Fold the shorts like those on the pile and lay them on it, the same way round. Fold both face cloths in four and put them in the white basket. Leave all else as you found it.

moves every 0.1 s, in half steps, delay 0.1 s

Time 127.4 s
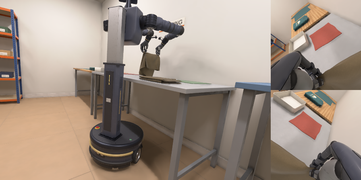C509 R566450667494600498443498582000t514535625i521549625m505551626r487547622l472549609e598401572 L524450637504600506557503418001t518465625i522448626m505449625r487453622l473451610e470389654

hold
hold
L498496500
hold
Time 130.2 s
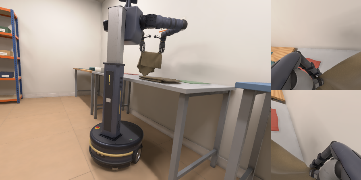C509 R573442668495599509521492597000t514535625i521549625m505551626r487548622l472549609e601391564 L522442678508600505479507402001t519464625i522448626m505449625r487453622l473451610e435377665

R496494499500516498500 L505492530502516499500
R498494500500516498500 L504492528502516499500e485498501
R498494500500516500500 L504492526502514499500
R496494499502512500500 L503492521500512498500
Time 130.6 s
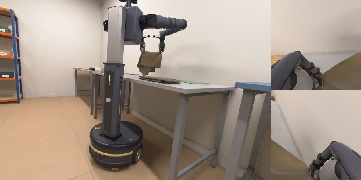C509 R573441668496599510533492594000t513535625i521549625m505551626r487548622l472549609e601390566 L523441685509599506468509406001t519464625i522448626m505449625r487453622l473451610e432377666

R496494499502510499500 L504494517500512500500
hold
R498498500500502500500
hold
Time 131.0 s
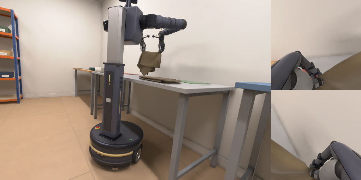C509 R572441668497599511537491592000t513535625i521549625m505551626r487548622l472549609e600390566 L524441687510599505463509407000t519464625i522448626m505449625r487453622l473451610e430378666

hold
hold
hold
hold
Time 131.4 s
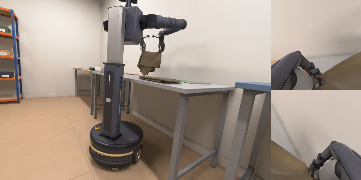C509 R572441668497599511537491592000t513535625i521549625m505551626r487548622l472549609e600390566 L524441687510599505463509407000t519464625i522448626m505449625r487453622l473451610e430378666

hold
hold
hold
hold
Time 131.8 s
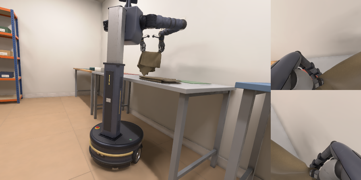C509 R572441668497599511537491592000t513535625i521549625m505551626r487548622l472549609e600390566 L524441687510599505463509407000t519464625i522448626m505449625r487453622l473451610e430378666

hold
hold
hold
hold
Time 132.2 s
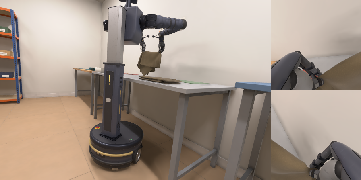C509 R572441668497599511537491592000t513535625i521549625m505551626r487548622l472549609e600390566 L524441687510599506463509407000t519464625i522448626m505449625r487453622l473451610e430378666

hold
hold
hold
hold
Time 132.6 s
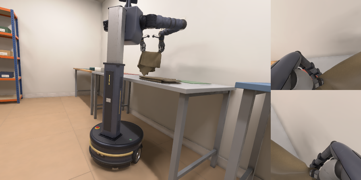C509 R572441668497599511537491592000t513535625i521549625m505551626r487548622l472549609e600390566 L524441687510599506463509407000t519464625i522448626m505449625r487453622l473451610e430378666

hold
hold
hold
hold
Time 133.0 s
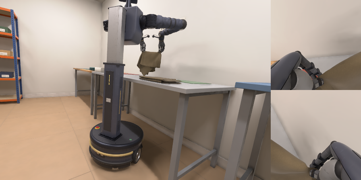C509 R572441668497599511537491592000t513535625i521549625m505551626r487548622l472549609e600390566 L524441687510599506463509407000t519464625i522448626m505449625r487453622l473451610e430378666

hold
hold
hold
hold
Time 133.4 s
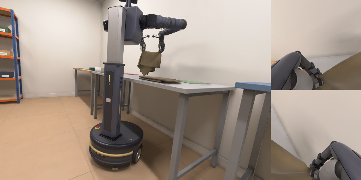C509 R572441668497599511537491592000t513535625i521549625m505551626r487548622l472549609e600390566 L524441687510599506463509407000t519464625i522448626m505449625r487453622l473451610e430378666

hold
hold
hold
hold
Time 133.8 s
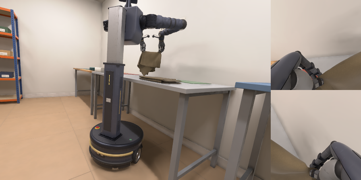C509 R572441668497599511537491592000t513535625i521549625m505551626r487548622l472549609e600390566 L524441687510599506463509407000t519464625i522448626m505449625r487453622l473451610e430378666

hold
hold
hold
hold
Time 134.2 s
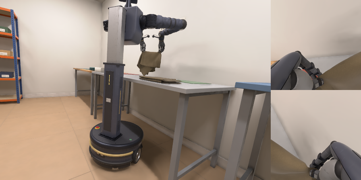C509 R572441668497599511537491592000t513535625i521549625m505551626r487548622l472549609e600390566 L524441687510599506463509407000t519464625i522448626m505449625r487453622l473451610e430378666

hold
hold
hold
hold
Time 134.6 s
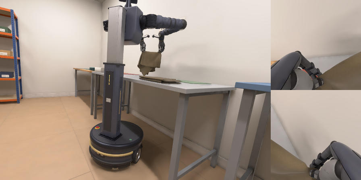C509 R572441668497599511537491592000t513535625i521549625m505551626r487548622l472549609e600390566 L524441687510599506463509407000t519464625i522448626m505449625r487453622l473451610e430378666

hold
hold
hold
hold
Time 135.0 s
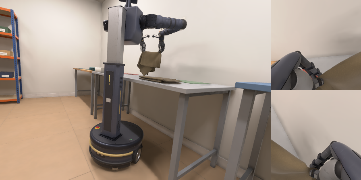C509 R572441668497599511537491592000t513535625i521549625m505551626r487548622l472549609e600390566 L524441687510599506463509407000t519464625i522448626m505449625r487453622l473451610e430378666

hold
hold
B496500501
B488500502
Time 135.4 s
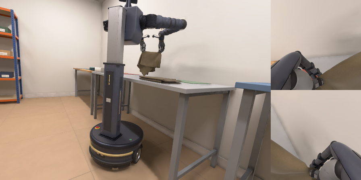C509 R572441668497599511537491592000t513535625i521549625m505551626r487548622l472549609e600390566 L524441687510599505463509407000t519464625i522448626m505449625r487453622l473451610e430378665

B478500503
B469500505
B460500507
B452500508
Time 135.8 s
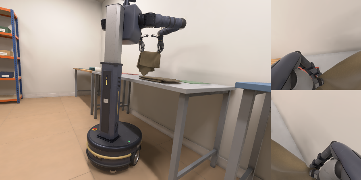C509 R565441658497599511536491593000t513535625i521549625m505551626r487548622l472549609e594390556 L516441676509599505465508407000t519464625i522448626m505449625r487453622l473451610e423378654

B445500509
B439499510
B435499511
B433499509
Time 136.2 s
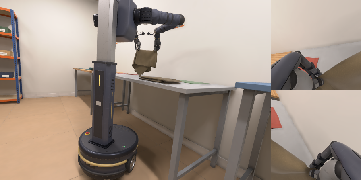C509 R550441637496599511533491594000t513535625i521549625m505551626r487548622l472549609e582390537 L501441655509599506467508406000t519464625i522448626m505449625r487453622l473451610e408378629

B431499509
B431499510
B433499510
B437500509
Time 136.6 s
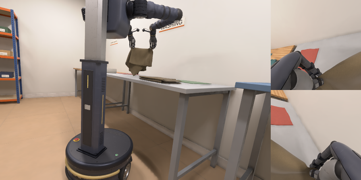C509 R534441613496599511530491595000t513535625i521549625m505551626r487548622l472549609e570390514 L484441628509599506470509405000t519464625i522448626m505449625r487453622l473451610e393378601

B441500508
B447500508
B454500508
B462500506
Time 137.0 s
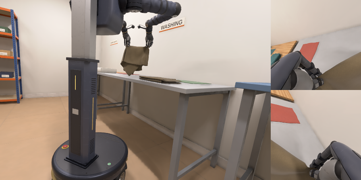C509 R523440593496599511528490596000t513535625i521549625m505551626r487548622l472549609e560390495 L472440607509599507472509404001t519464625i522448626m505449625r487453622l473451610e381378578

B471500505
B481500504
B491500502
B498500496
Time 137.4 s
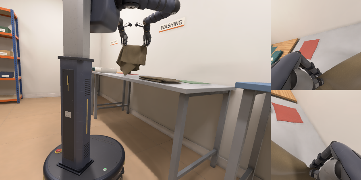C509 R518440585496599511527490596000t513535625i521549625m505551626r487548622l472549609e557390488 L467440599509599507474509404001t519464625i522448626m505449625r487453622l473451610e377378569

B500500485
B500500472
R503498495 L503496495 B500500460
B501500449
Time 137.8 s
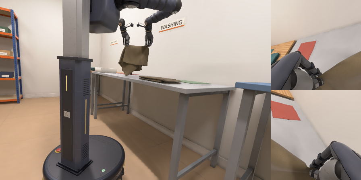C509 R527441579497599511534491594000t513535625i521549625m505551626r487548622l472549609e559390479 L478441597510599506467509406000t519464625i522448626m505449625r487453622l473451610e385378572

R503498495 L503496495 B500500440
R504500499 B500500433
B500500428
L500498498 B500500425
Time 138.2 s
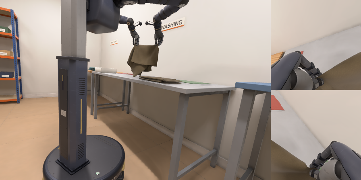C509 R551441556499599511551491585000t513535625i521549625m505551626r487548622l472549609e561390452 L505441583510599504449509414000t519464625i522448626m505449625r487453622l473451610e410378578

R499498496 L501498496500502500500 B500500423
B500500424
Ri498482491 B500500427
B500500433
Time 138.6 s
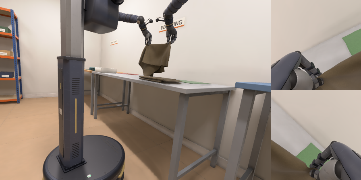C509 R571441525501599512569491571000t513535625i521549625m505552626r487548622l472549609e557390420 L533441561511599501430508429000t519464625i522448626m505449625r487453622l473451610e438378578

B500500440
B500500449
R497498503 L495498503 B500500460
R497498503 B500500472
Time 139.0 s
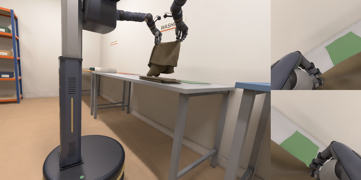C509 R580441501503599511580491560000t513535625i522550625m505552626r487548622l472549609e551390400 L549441543511599500420508441000t519464625i522448626m505449625r487453622l473451610e458378574

B500500484
R497498505 L497498505
hold
hold
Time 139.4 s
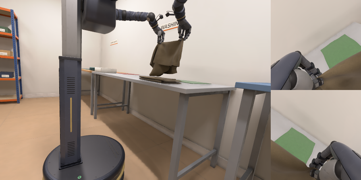C509 R581441497503599511581491557000t513535625i522550625m505552626r487548622l472549609e549390397 L551441540511599499418508443000t519464625i522448626m505449625r487453622l473451610e461378574

hold
L499498498500498500500
hold
hold
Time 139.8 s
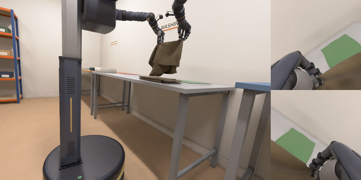C509 R581441497503599511581491557000t513535625i522550625m505552626r487548622l472549609e549390397 L551441540511599499419508442000t519464625i522448626m505449625r487453622l473451610e461378574

hold
hold
hold
hold
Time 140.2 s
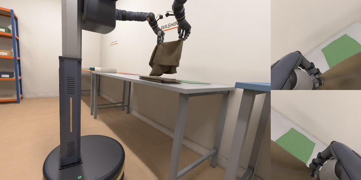C509 R581441497503599511581491557000t513535625i522550625m505552626r487548622l472549609e549390397 L551441540511599499419508442000t519464625i522448626m505449625r487453622l473451610e461378574

hold
hold
hold
hold
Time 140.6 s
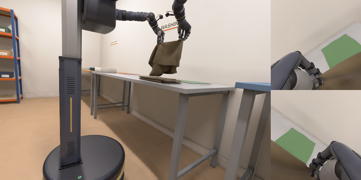C509 R581441497503599511581491557000t513535625i522550625m505552626r487548622l472549609e549390397 L551441540511599499419508442000t519464625i522448626m505449625r487453622l473451610e461378574

hold
hold
hold
hold
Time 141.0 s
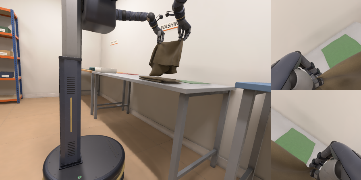C509 R581441497503599511581491557000t513535625i522550625m505552626r487548622l472549609e549390397 L551441540511599499419508442000t519464625i522448626m505449625r487453622l473451610e461378574

hold
hold
hold
hold
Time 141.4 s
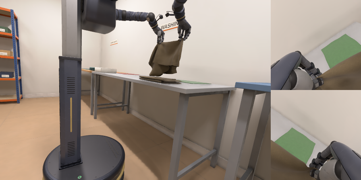C509 R581441497503599511581491557000t513535625i522550625m505552626r487548622l472549609e549390397 L551441540511599499419508442000t519464625i522448626m505449625r487453622l473451610e461378574

hold
hold
hold
hold
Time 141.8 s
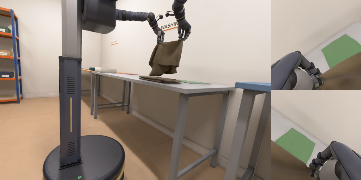C509 R581441497503599511581491557000t513535625i522550625m505552626r487548622l472549609e549390397 L551441540511599499419508442000t519464625i522448626m505449625r487453622l473451610e461378574

hold
hold
hold
hold
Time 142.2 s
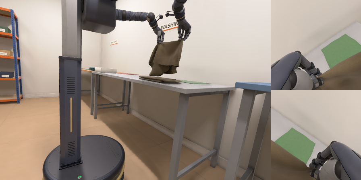C509 R581441497503599511581491557000t513535625i522550625m505552626r487548622l472549609e549390397 L551441540511599499419508442000t519464625i522448626m505449625r487453622l473451610e461378574

hold
hold
hold
hold
hold
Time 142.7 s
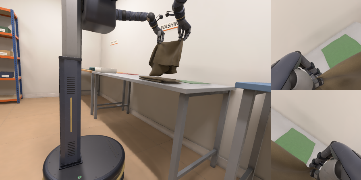C509 R581441497503599511581491557000t513535625i522550625m505552626r487548622l472549609e549390397 L551441540511599499419508442000t519464625i522448626m505449625r487453622l473451610e461378574

hold
hold
hold
hold
hold
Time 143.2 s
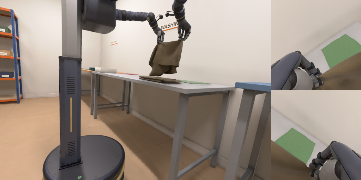C509 R581441497503599511581491557000t513535625i522550625m505552626r487548622l472549609e549390397 L551441540511599499419508442000t519464625i522448626m505449625r487453622l473451610e461378574

hold
R526500520503502497500 L528500523503502497500
R555500539503502495500 L555500546506502493500
R564502550504500493500 L567502555506502491500
R564504552506500491500 L566504552504502491500e519512488
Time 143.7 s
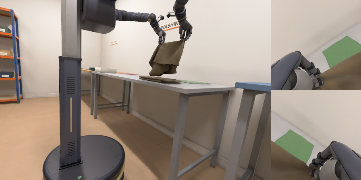C509 R589441503506599513582488556000t513536625i522550625m505552626r487548622l472549609e551392405 L558441546514599502418512443000t519464625i522448626m505449625r487453622l473451610e463381573

R559504546506500491500 L559502546505500489500
R554502541507500489500e503508550 L554500541507500489500
R551502536509500490500e501510541 L549502536509500490500
R549504536509500490500e499512539 L547504536509500490500
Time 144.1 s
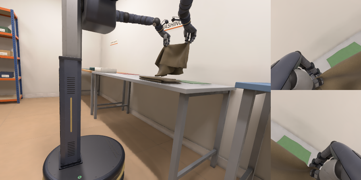C509 R602442513512598517580480556000t513536625i522550625m505552626r487548622l472549609e551394415 L572442557520598505419520445000t519464625i522448626m505449625r487453622l473451610e468384570

R548514534507502489500 L548514534507500489500
R548522534507502487500 L550522534507500487500
R546534531509500488500 L546532531509500488500
R541542528509500488500 L541540528509500488500
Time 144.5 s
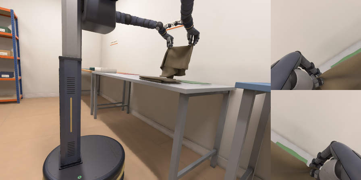C509 R613445521520596522579471554000t513536625i522550625m505552626r487548622l472549609e551399424 L583445564528595511421529446000t518464625i522448626m505449625r487453622l473451610e473391566

R530544521507500487500 L530544521507500487500
R519544515507500489500 L520544513505500489500e515532487
R505540503506500493500 L503540503504498493500
R491538494i497481491 L491538494
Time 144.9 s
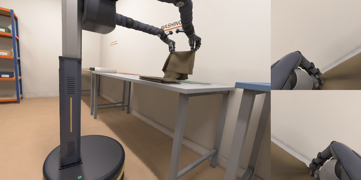C509 R619455525527593527576463553000t513536625i522550625m505552626r487548622l472549609e550407429 L589455569535593515423537448000t518463625i522448626m505449625r487453622l473451610e476399563

R481538485 L481538485503500497500
R473538482503500497500t506533485 L473536482
R468538478e502524464 L466538478
R463538473 L462538477500500498500
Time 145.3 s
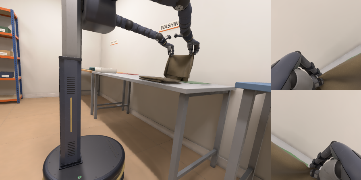C509 R615464522528592528575460552000t513536625i521550626m505552626r487548622l472549609e550412423 L585464566536592517424540448000t518463625i522448626m505449625r487453622l473451610e474403566

R461536473 L461534473e489510514
R461532473500500498500 L461532473500500498500
R459528472 L459528472502500499500
R457526472502500499500 L457526472502500499500
